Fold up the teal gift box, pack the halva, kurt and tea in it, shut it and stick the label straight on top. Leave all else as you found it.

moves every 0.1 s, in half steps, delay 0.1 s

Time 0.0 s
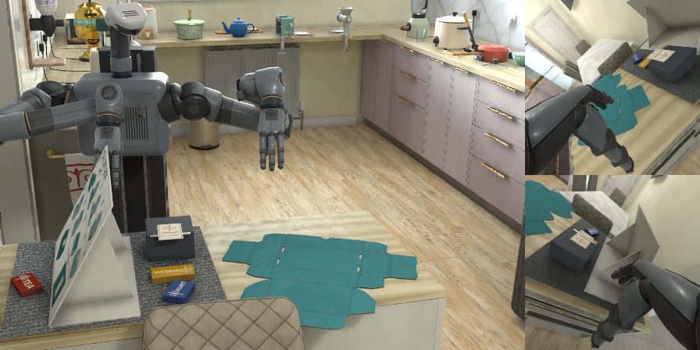C519 R399654690500600500505500400096t517487622i529606624m506607625r482607621e309628707 L503645702500600501495499600096t517513622i529394623m506393625r482393621e512649799

hold
R500496500 L500496500
R500490500e500490500 L500490500e500490500
R500478500e500478500 L500478500e498478501
R498468501e500468500 L498468501e498468501
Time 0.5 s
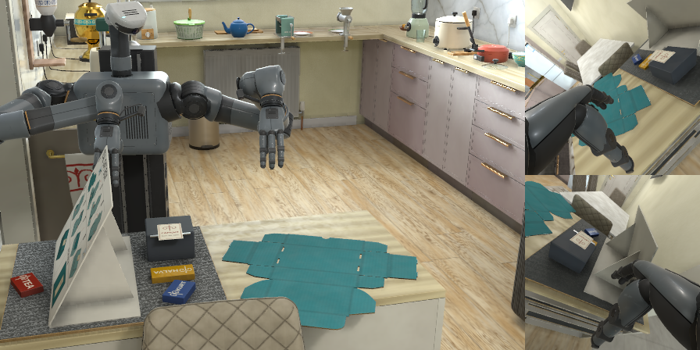C519 R399652690500600500505500400096t517487622i529606624m506607625r482607621e309625707 L503643702500600501495499600096t517513622i529394623m506393625r482393621e512646799

R498460501e500460500 L498460501e500460500
R500452500e500454500 L500452500e502454499
R500444500e502450499 L500444500e502450496
R500448500e502452499 L500448500e502452496
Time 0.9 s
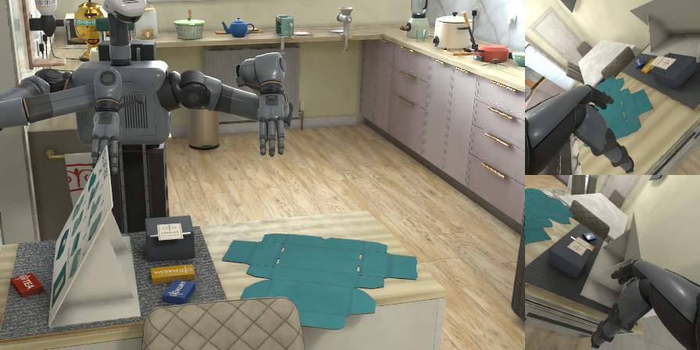C519 R399641690500600500505500400096t517487622i529606624m506607625r482607621e309615706 L503632702500600501495499600096t517513622i529394623m506393625r482393621e512636799

R500454500e500456500 L500456500e500456500
R500458500e500458500 L500458500e498458501
R500458500e500458500 L500458500e498458501
R500456500e500456500 L498456501e500456500
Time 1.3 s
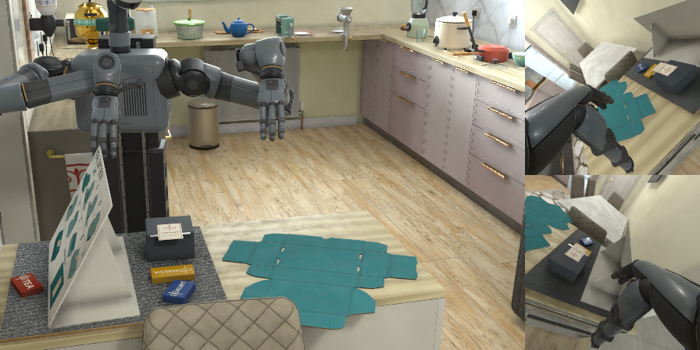C519 R399631690500600500505500400096t517487622i529606624m506607625r482607621e309606706 L503622702500600501495499600096t517513622i529394623m506393625r482393621e512626799

R500458500e500458500 L498458501e501458502
R498462501e500462500 L500462500e500462500
R498462501e500462500 L500460500e500462500
R500460500e500460500 L500458500e500460500
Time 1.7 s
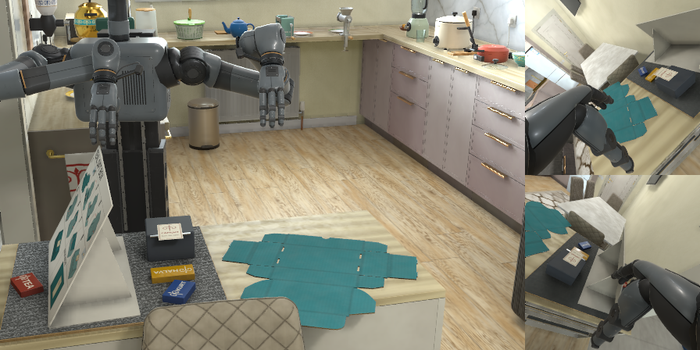C519 R399621690500600500505500400096t517487622i529606624m506607625r482607621e309597706 L503612702500600501495499600096t517513622i529394623m506393625r482393621e512617799

R500460500e500460500 L500460500e500460500
R500460500e500460500 L500462500e500460500
R500462500e500462500 L500462500e500462500
R500462500e500462500 L500462500e500462500
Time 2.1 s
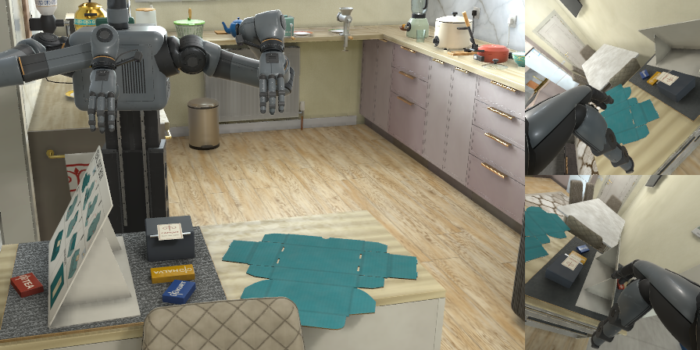C519 R399613690500600500505500400096t517487622i529606624m506607625r482607621e309588706 L503604702500600501495499600096t517513622i529394623m506393625r482393621e512608799

R500464500e500462500 L500462500e498462501
R500460500e500460500 L500460500e498460501
R498462501e498458501 L498462501e500458503
R498468501e498462501 L498468501e498464504
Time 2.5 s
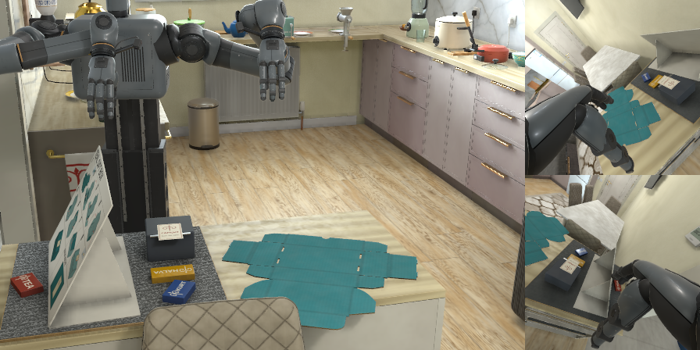C519 R399604690500600500505500400096t517487622i529606623m506607625r482607621e309579706 L503595702500600501495499600096t517513622i529394623m506393625r482393621e512599799

R500478500e498474501 L500478500e498474504
R500490500e503488500 L500490500
Re500498500
hold
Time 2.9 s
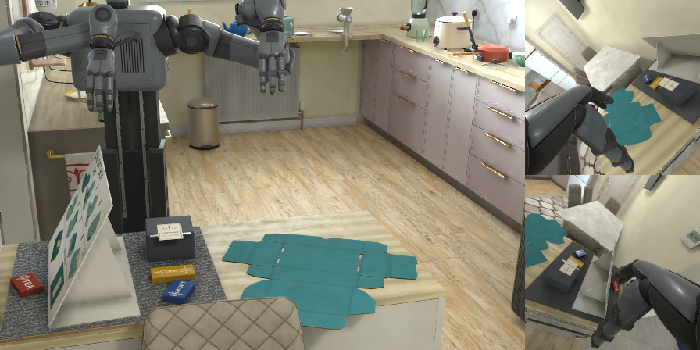C519 R399602690500600500505500400096t517487622i529606623m506607625r482607621e309576707 L503593703500600501495499600096t517513622i529394623m506393625r482393621e512596800

hold
hold
hold
B499500503
B498500510
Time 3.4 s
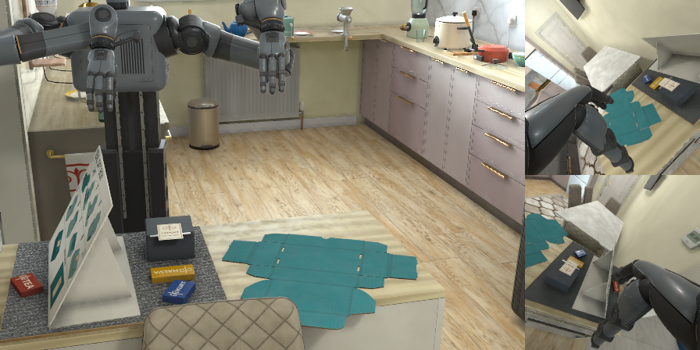C519 R399602690500600500505500400096t517487622i529606623m506607625r482607621e309575707 L503593703500600501495499600096t517513622i529394623m506393625r482393621e512596800

B497500520
B495500530
R504498502 B493500539
R504498505 L504500505 B491500547
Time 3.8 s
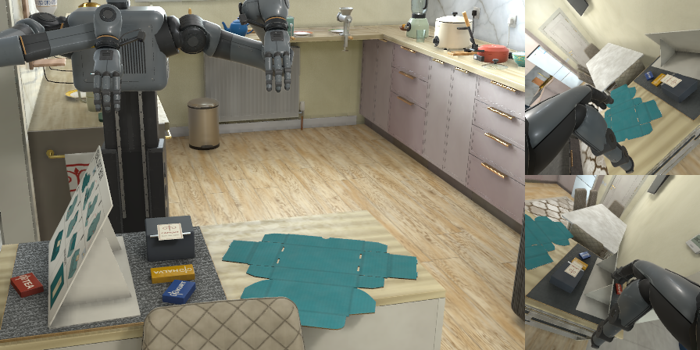C519 R408602693500600500513500401096t517487622i529606623m506607625r482607621e317575703 L510593714500600501487499599096t517513622i529394623m506393625r482393621e511596812

B490500553
L501498504 B489499559
B488499566
R500500500 B487499571
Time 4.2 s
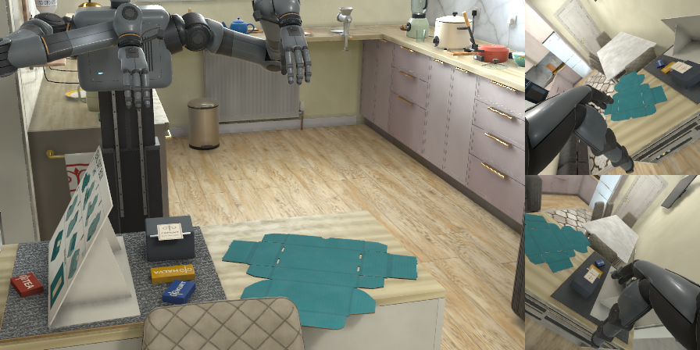C519 R426602704500600500531500405096t517487622i529606623m506607625r482607621e335575696 L523593743499600501469499595096t517513622i529394623m506393625r482393621e506596839

B487499574
B486499577
B485499580
R498498501 L497498503 B485499581
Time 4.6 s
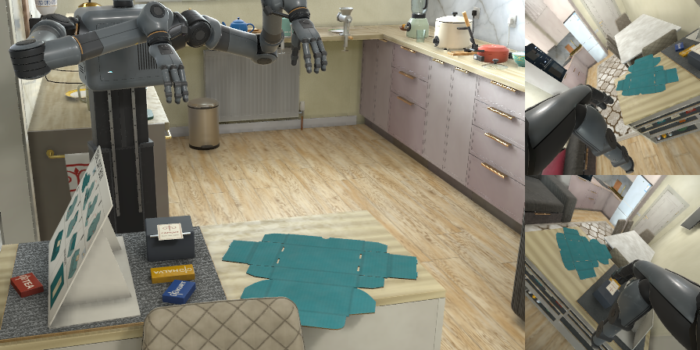C519 R447602722500600500552500415096t517487622i529606623m506607625r482607621e360575693 L532593782499600501448499585096t517513622i529394623m506393625r482393621e493596872

B485499581
B485499580
B486499578
B487499574
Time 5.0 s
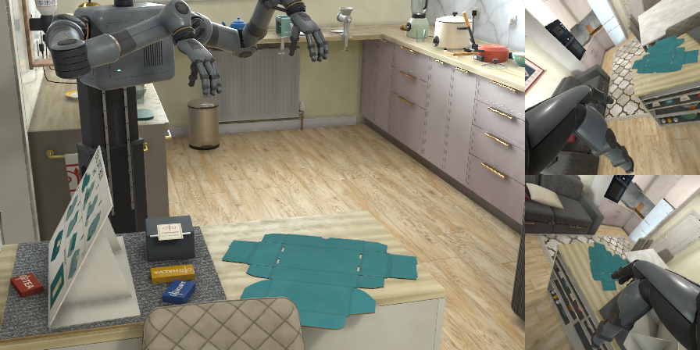C519 R461602742500600500569500428096t517487622i529606623m506607625r482607621e386575696 L531593820499600500431499572096t517513622i529394623m506393625r482393621e471596902

B487499570
B488499564
B489499558
B491499550
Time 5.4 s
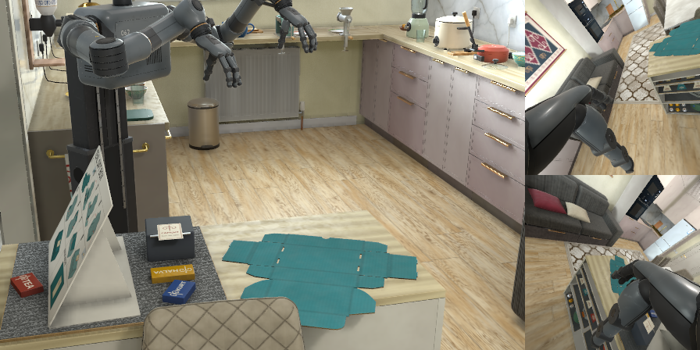C519 R471602767500600500584500446096t517487622i529606623m506607625r482607621e406575703 L522593859499600500416499554096t517513622i529394623m506393625r482393621e448596922

L500500497 B492499543
B493499535
R499500496 L502500496 B495499527
R499500496 B497499517
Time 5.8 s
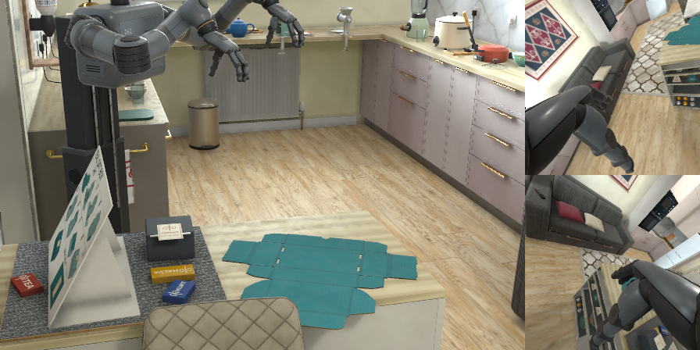C519 R474602779500600500589500455096t517487622i529606623m506607625r482607621e416575709 L514593875499600500411499545096t517513622i529394623m506393625r482393621e434596931

L501500494 B498499508
B502499503
B508499505
L503500497 B516500511
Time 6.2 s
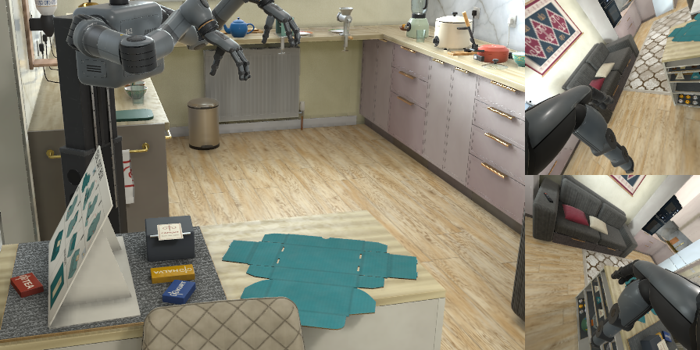C519 R475602781500600500590500457096t517487622i529606624m506607625r482607621e419575709 L513593878499600500410499543096t517513622i529394623m506393625r482393621e433596931

B524500518
B531500524
B538501528
B545501533
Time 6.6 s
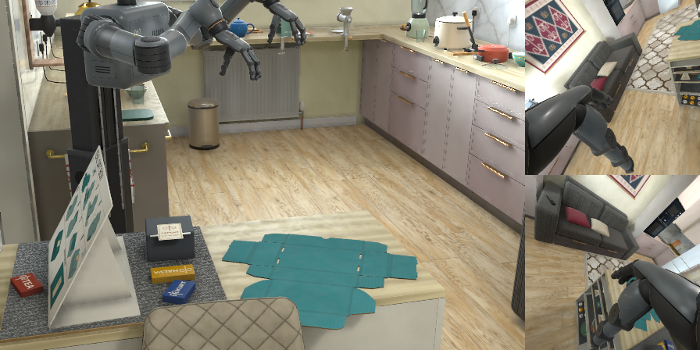C519 R487602781500600500592500461096t517487622i529606623m506607625r482607621e437575707 L521593880499600500408499539096t517513622i529394623m506393625r482393621e439596929

B551502536
L503502500 B555502539
B560503542
B564503543
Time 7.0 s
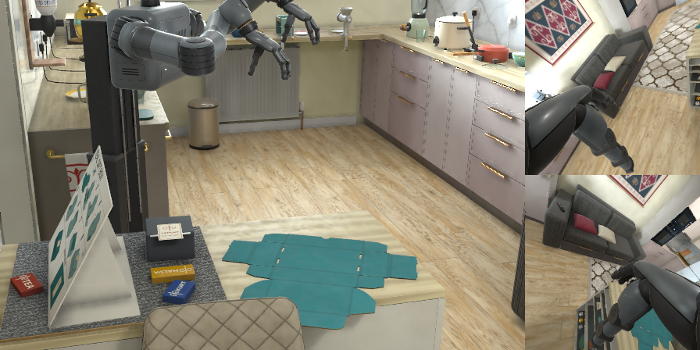C519 R512602784500600500596500471096t517487622i529606623m506607625r482607621e472575705 L535593886499600500404499529096t517513622i529394623m506393625r482393621e449596927

B567503544
B568503544
R501500502 L501500502 B569504545
B570504545
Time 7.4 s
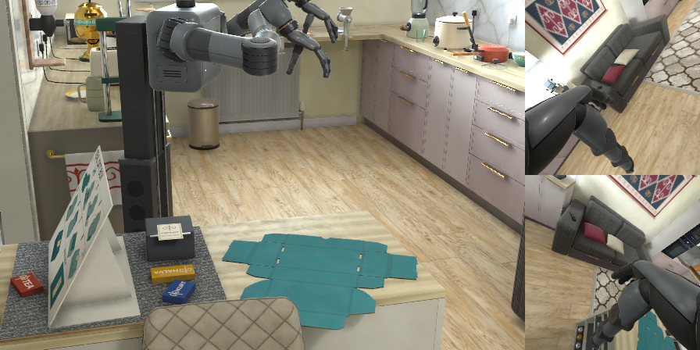C519 R548602794500600500599500486096t517487622i529606623m506607625r482607621e515575709 L555593898499600500401499513096t517513622i529394623m506393625r482393621e462596925

B569504543
B567503541
B565503539
B562503537
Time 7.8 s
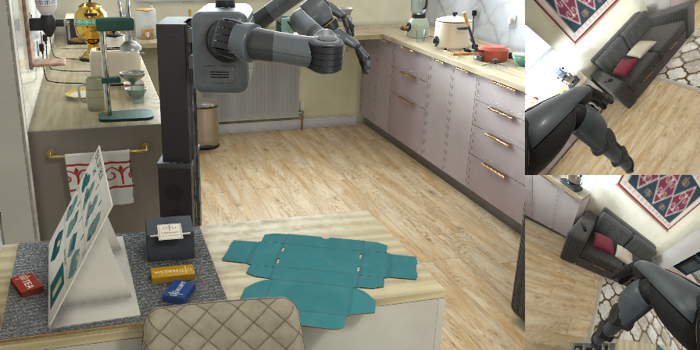C519 R579602807500600500600500500096t517487622i529606623m506607625r482607621e557575718 L572593911499600500400499500096t517513622i529394623m506393625r482393621e475596925

B557503535
B552502532
B546502527
B540502524
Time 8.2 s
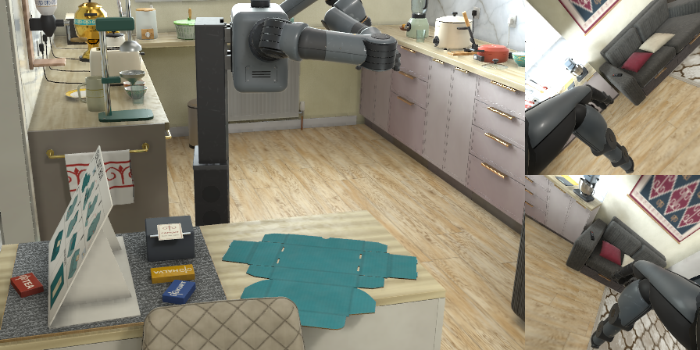C519 R601602820500600500599500510096t517487622i529606623m506607625r482607621e589575729 L583593923499600499401499490096t517513622i529394623m506393625r482393621e486596927

L496498498 B534501520
B527501514
L497498497 B518501510
R496498495 B510501507
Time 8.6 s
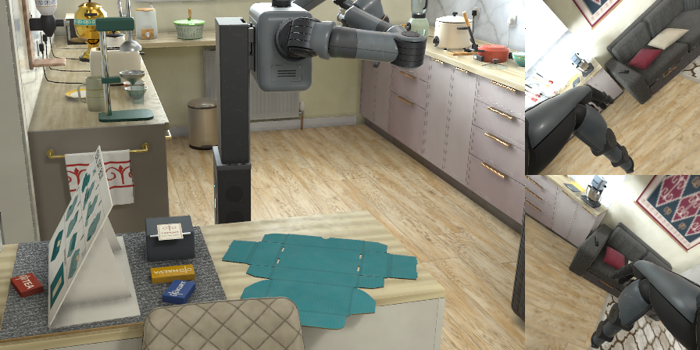C519 R613602827500600500599500515096t517487622i529606623m506607625r482607621e605575736 L590593929499600499401499485096t517513622i529394623m506393625r482393621e492596928

hold
B501501498
R494498499 B500501492
B500501484
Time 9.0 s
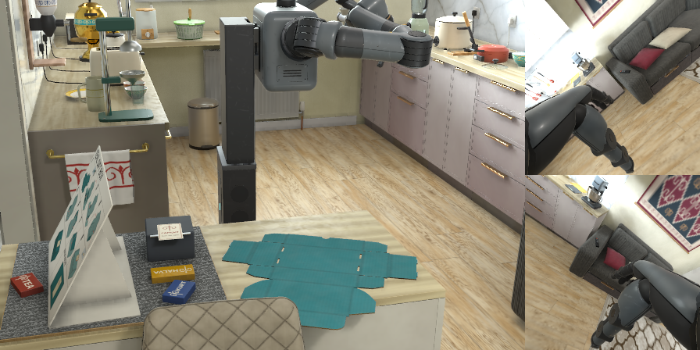C519 R612602826500600500599500514096t517487622i529606623m506607625r482607621e605575735 L590593928499600499401499485096t517513622i529394623m506393625r482393621e494596928

B501501477
L506500498 B501501470
R502500496 B501501464
B502501458
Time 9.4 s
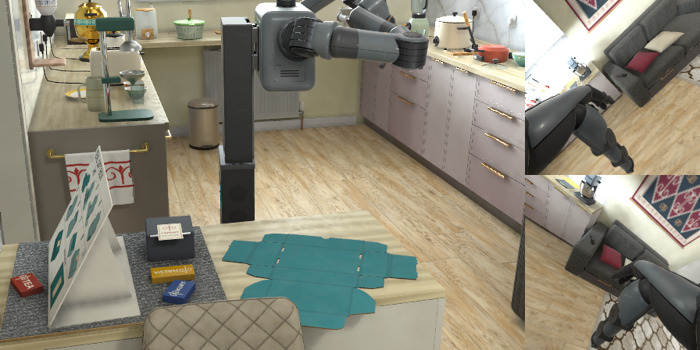C519 R615602816500600500600500505096t517487622i529606623m506607625r482607621e599575727 L602593920499600499400499494096t517513622i529394623m506393625r482393621e505596929

L497498497 B502501454
B502501448
B502501443
L502500499 B502501438
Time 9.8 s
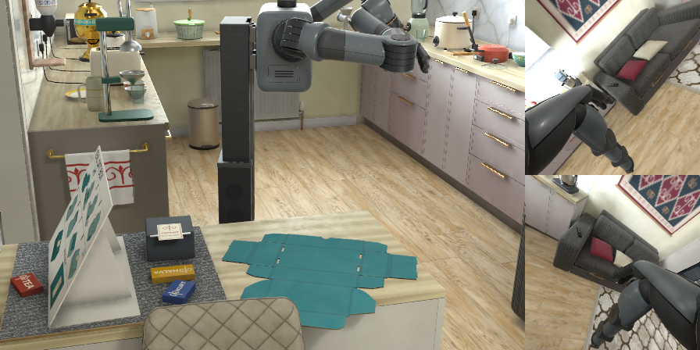C519 R616602799500600500600500490096t517487622i529606623m506607625r482607621e587575713 L620593904499600500400499510096t517513622i529394623m506393625r482393621e525596927

B503501433
R497500497 B503501429
B503501426
B503501422
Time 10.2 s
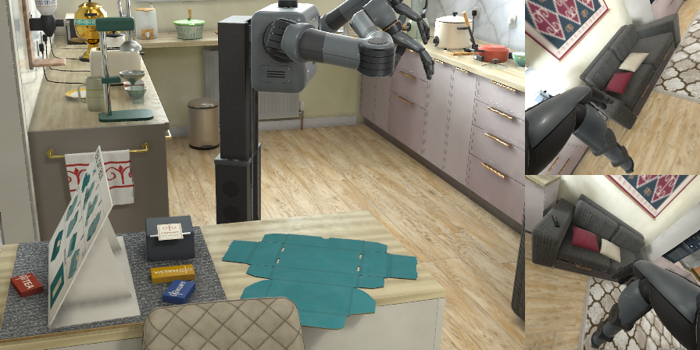C519 R614602779500600500596500472096t517487622i529606623m506607625r482607621e566576698 L637593881499600500404499528096t517513622i529394623m506393625r482393621e551596920

L499500498 B504501420
B504501418
B504501416
L499498498 B504501414
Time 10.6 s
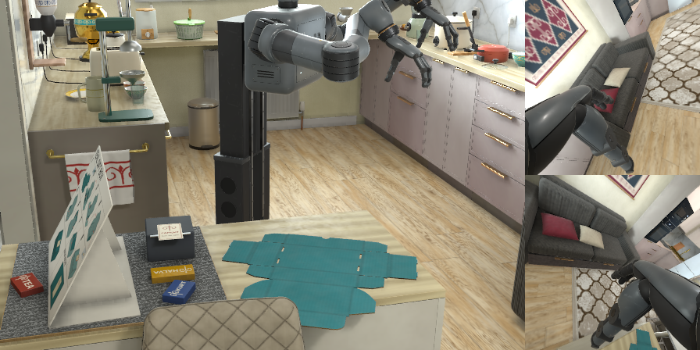C519 R606602754500600500587500450096t517487622i529606623m506607625r482607621e540576686 L653593847499600500413499550096t517513622i529394623m506393625r482393621e579596906

B504501413
B504501413
B504501414
B504501416
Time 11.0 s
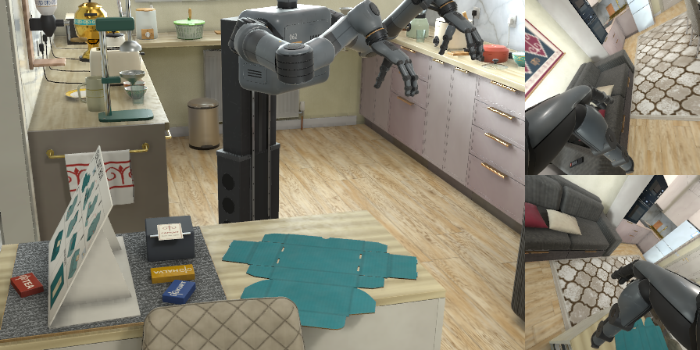C519 R591602729500600500571500429096t517487622i529606623m506607625r482607621e509576681 L660593808499600500429499570096t517513622i529394623m506393625r482393621e604596883

B504501417
B504501418
B504501420
B504501423
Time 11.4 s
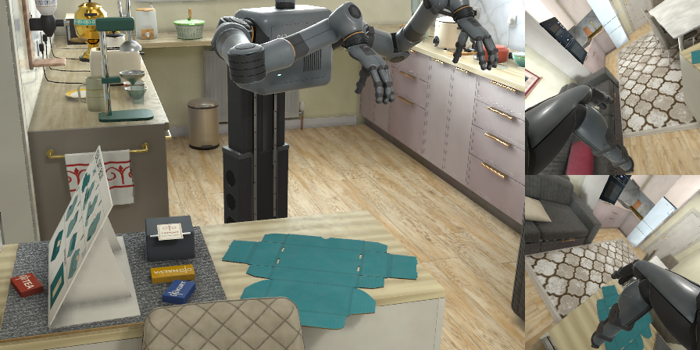C519 R571602710500600500551500414096t517487622i529606623m506607625r482607621e480576684 L657593770499600501449499586096t517513622i529394623m506393625r482393621e621596856

B504502427
B504502431
B504502436
L501500502 B504502440
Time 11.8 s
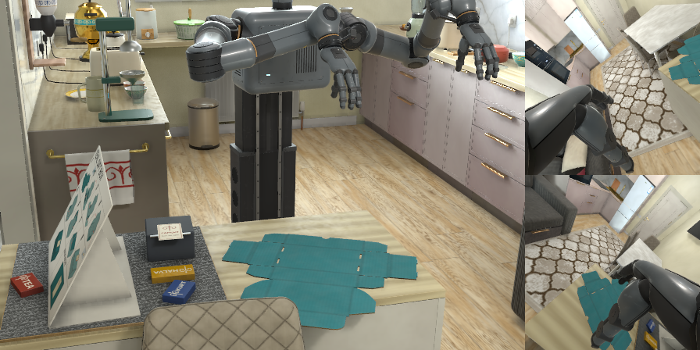C519 R550602699500600500531500405096t517487622i529606623m506607625r482607621e456576691 L647593738499600501468499595096t517513622i529394623m506393625r482393621e631596831

L501500502 B503502445
B503502450
B503502456
L500500503 B502502462
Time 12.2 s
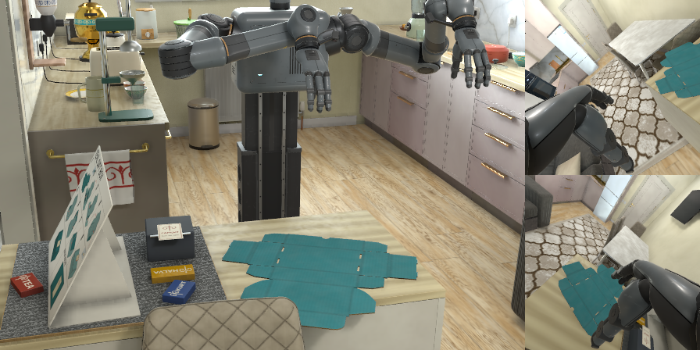C519 R531602692500600500514500401096t517487622i529606623m506607625r482607621e440576700 L633593713500600501486499599096t517513622i529394623m506393625r482393621e634596811

R503500500 B502502467
B502502474
L501500502 B501502481
B501502487
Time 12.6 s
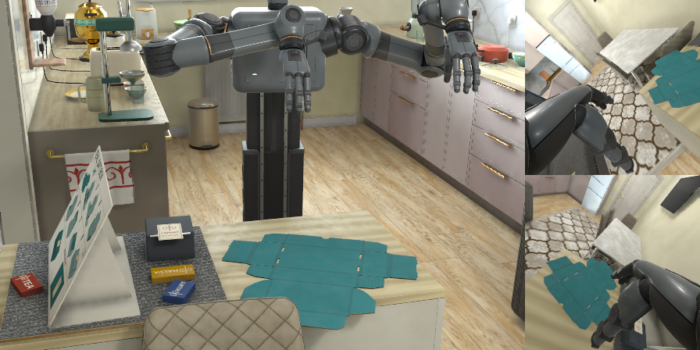C519 R523602690500600500506500400096t517487622i529606623m506607625r482607621e432576706 L626593704500600501494499600096t517513622i529394623m506393625r482393621e634596800

L503500503 B501502494
hold
L501500502
hold
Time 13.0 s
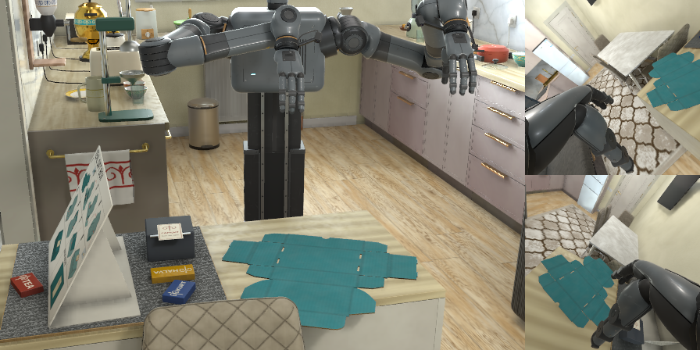C519 R521602690500600500504500400096t517487622i529606623m506607625r482607621e431576707 L625593701500600501495499600096t517513622i529394623m506393625r482393621e634596798

hold
R500500500
hold
hold
Rm500499500 B500500500
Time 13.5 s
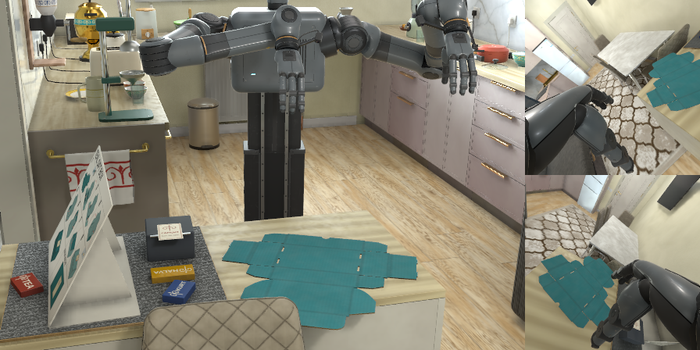C519 R521602690500600500504500400096t517487622i529606623m506607625r482607621e431576706 L625593701500600501495499600096t517513622i529394623m506393625r482393621e634596798

Rm500485500r501492501
Rm500453486r503463497
Ri500499500m500444466r505438472
Rm500456454r504445451
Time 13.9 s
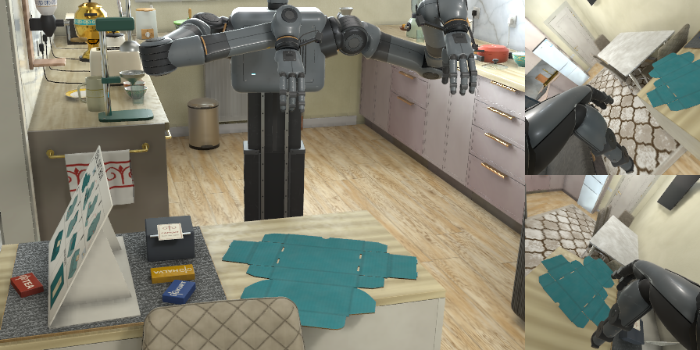C519 R521602690500600500504500400076t517487622i529605624m506555603r486556608e431576706 L625593701500600501495499600096t517513622i529394623m506393625r482393621e634596798

Rm500480464r502471454
Rr500493474
Rm500499494
Rm500500498r500500494
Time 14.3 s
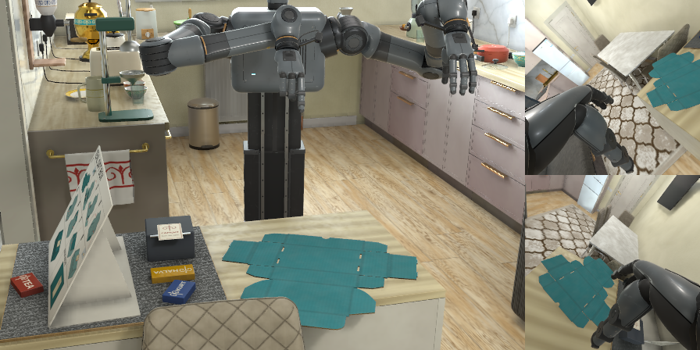C519 R521602690500600500504500400071t517487622i529605624m506544576r487540571e431576706 L625593701500600501495499600096t517513622i529394623m506393625r482393621e634596798

R493514495t500505502i499490502e493492503 L486516488500508500500t500495501i499505501m500506500r501506500
R485538484t500511502e475486510 L462544469499524498500t500489502i499511501m500511500r501511500
R478554476500502500500i499492501e467502514 L445562457499534498500i499511501m500512500r501512500
R474560474i500496500e469516515 L438568452499536498500t500488500i499512500m500512500r501512500
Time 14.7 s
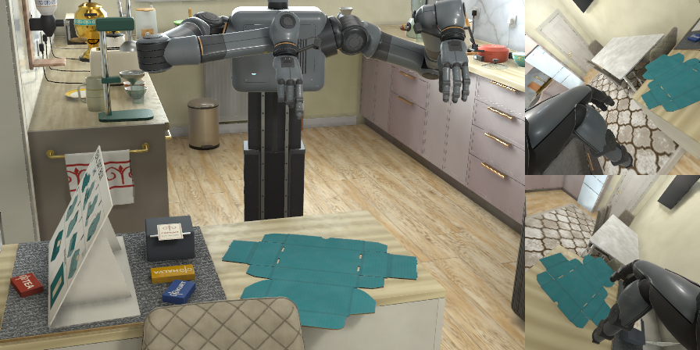C519 R518609687500600500504500400057t517496624i528595625m506544575r487540567e427575708 L618601696500600501511499599084t517504624i528404625m506403625r483403621e634596797

R474562474502502499500t500504500i500496500 L440570451499536498500t500489500i499512500m500512500r501512500
R476560473t500503500i500496500 L441568452499536498500t500490500i499511500m500512500r501512500
R477558475500502500500t500503500 L441568452497536500500t500488500i499511500m500512500r501512500
R478558476500504500500t500508501i499492501m500500499r500500499e483538517 L441568452497536500500t500488500i499512500m500512500r501512500
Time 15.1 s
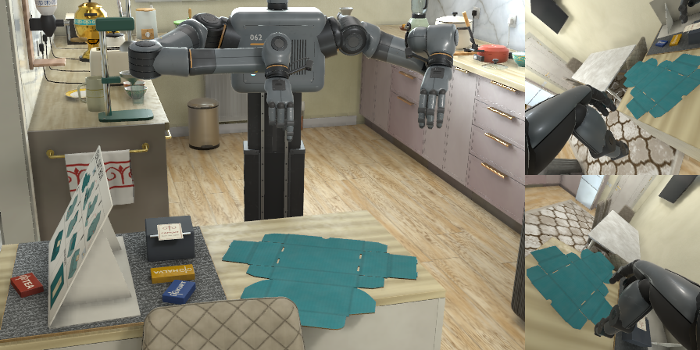C519 R513623681500600501502501400051t517500624i528591625m506544575r487540567e421580712 L605617685501600500537499593057t517491624i527418625m506417625r484417621e636596790

R477560478t500501500i500499500r500500501e481534518 L441570452499536498500t500490500i500505500m500505500r500505500
R476560476499502498500t500506500i500494500r500500499 L441570452499536498500t500497500i500505500m500505500r500505500
R477560475499502498500t500514500i499486499m500500497r500500497 L441568452497536500500t500498500m500503500r500503500e485532437
R477560475500502500500t500499500i500500499m500500501r500500499 L440568451497536500500t500501500i500501500m500501500
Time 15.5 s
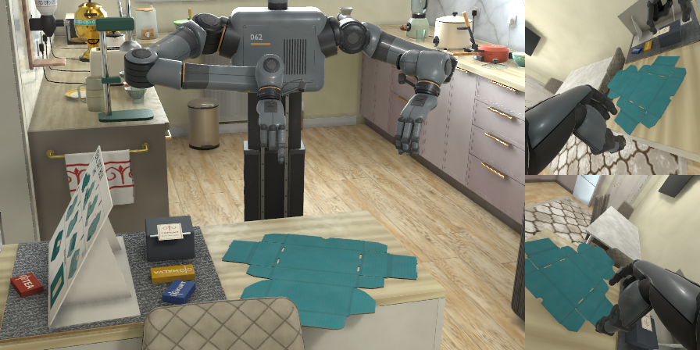C519 R507636676500600500500500400039t517508624i527583625m506544574r487540566e417587715 L592632675502600499561499579041t517483624i526425625m506425625r485425621e634598777

R477560475500502500500t500494499i501507499m500500501r500500501 L440570451497536500500t500492499i500505499m500502499
R477558475500502500500 L441568452497536500500t500498500i500501500m500501500
R476558476500502500500 L441568452497536500500t500494499i500504499m500502499
R476560476502502499500e493514511 L441568452499536498500t500501500i500499500m500500501
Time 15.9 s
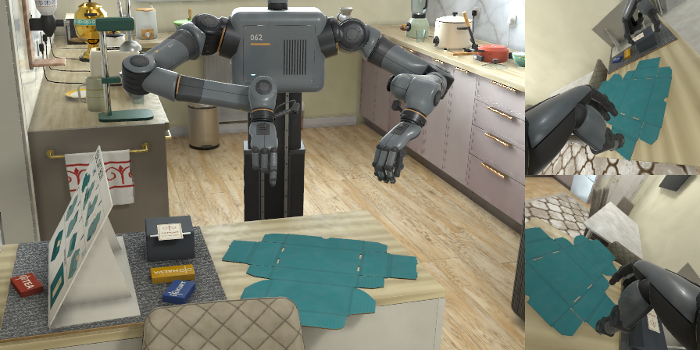C519 R501651670500600501499501400048t517502623i527590624m506544575r487540566e415591719 L577650663502600498583500556034t517478623i526429624m506427624r485427621e627607762

R476560476502504499500e495514509 L440568454499536498500i500499500
R477560475e498518510 L440568454499536498500
R478560476e499520508 L442568454499536498500
R477560478499502498500e499520508 L442568454497536500500
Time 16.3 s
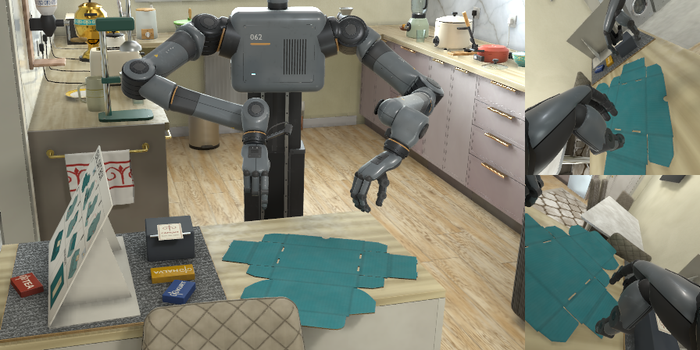C519 R496665664500600502497502400049t517502623i528590624m506544575r487540566e414595720 L564665653502600497595499531036t517479623i526427624m506426625r485427621e615612745

R478558476 L442568454497534500500
R478558476500502500500 L442570454499534498500
R477564478 L448568457499532498500
R477570478500502500500 L457564465499526498500
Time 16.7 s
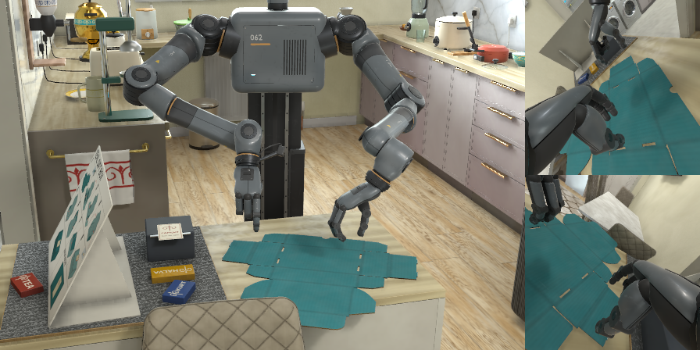C519 R492677659500600502496502400049t517502623i528590624m506544575r487540566e415600722 L553678644501600496600499508036t517479623i526427624m506426625r485427621e596613729

R482566481e514524504 L470558475499520498500
R490554488e514518502 L484550487499512498500
R496544495e513520503 L493544495
R500540500e512522506 L500540497
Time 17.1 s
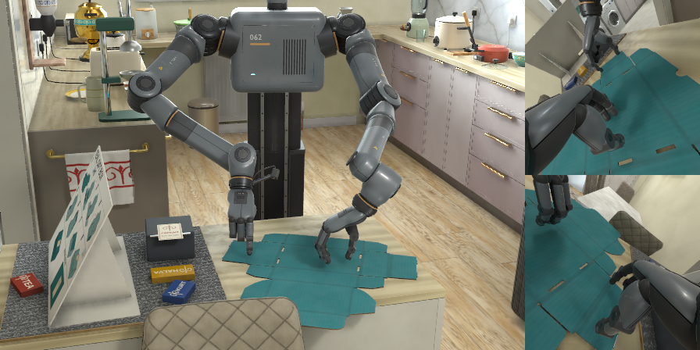C519 R489690656500600502495502400049t517502623i528590624m506544575r487540566e418605723 L547690640501600495600499498036t517479623i526427624m506426625r485427621e579609720

R501536502e513518503 L502534499e428468471
R500530503i500502501 L504530502499500498500e442474480
R500530500 L506530501i500497501e477494493
R500530500504502502500 Lm500500499
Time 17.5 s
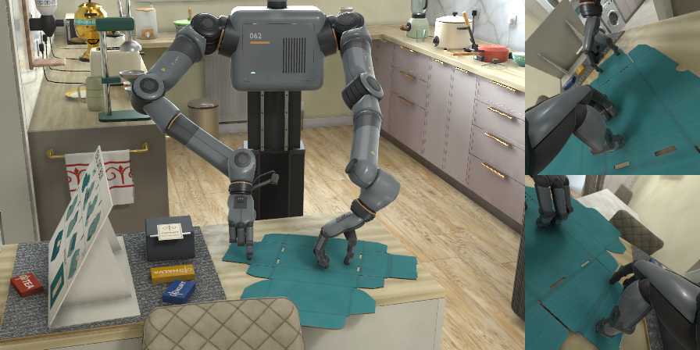C519 R489691656501600499495499400048t517502623i527590625m506544575r487540566e420606723 L547691640501600494600499498036t517481623i526430623m506427625r485427621e569603716

Li500495502
Lt500498500i500495502
Rt501500501 Li500494502e509518508
R498530501507496502500 L511532504503496497500e549546529
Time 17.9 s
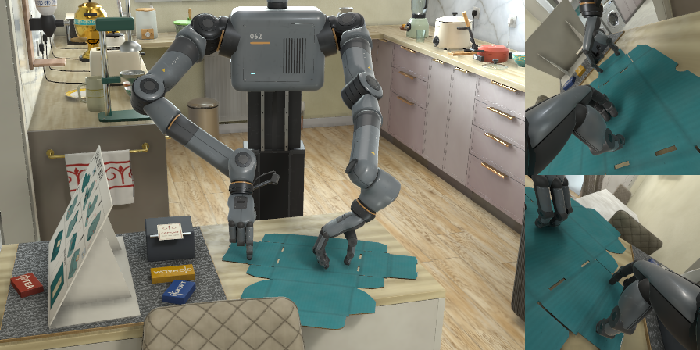C519 R489691656501600499494499400048t516502623i527590625m506544575r487540566e419607723 L547691640500600494600500498036t517481623i526430624m506427624r485427621e569604716

R501528504507492502500 L513530516503492497500i501493502e585568555
R501528507505492503500 L516528526502492496500i501492502e580560561
R502528509504490502500t499499500i500502500 L516526533502492496500i501492502m500500501
R503526513504486502500i500500501 L517528543502488496500i501493502
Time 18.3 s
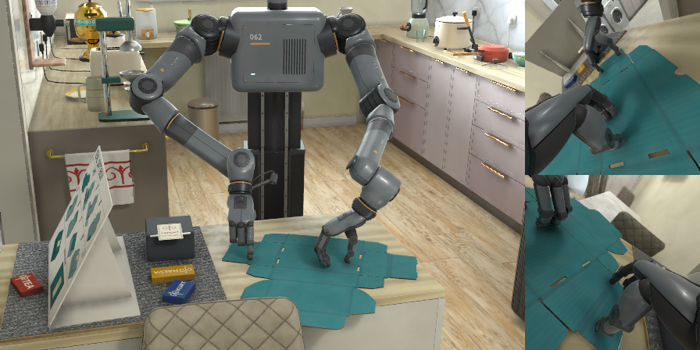C519 R489691657501600500501500400048t518504624i528592625m506544575r487540566e418606723 L548691645500600494600500505036t516479623i526426625m506427624r485427621e585615726

R503526516504484502500t499503500i499494500m500500499r500500499 L517528553502486496500t500501500
R504526517503482503500t499507500i499487500m500500497r500500497 L516528559505484496500
R504528520503482503500t499513500i498480500 L518528560505484496500
R504528520503482503500m500500497r500500497 L516528559503486495500i500500501
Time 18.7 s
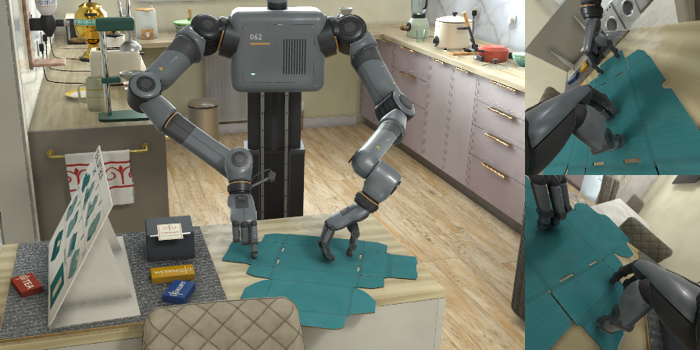C519 R491691658501600500511500401040t517510624i527588625m506544572r487540564e417604723 L550691654500600493599501516039t516480623i526420626m506427625r485427621e598622739

R505528519503482503500t500505500i499490500m500500497r500500497 L515528560505486493500i500503500
R507528518504482502500t501499500i500496500m500500497 L514528558505486493500i499506499
R508530519504482502500t501495500i500501500m500500497r500500497 L515528557505486493500i499508499
R511528520504482502500t501492500i501502500m500500497 L516528559505486493500i499509499
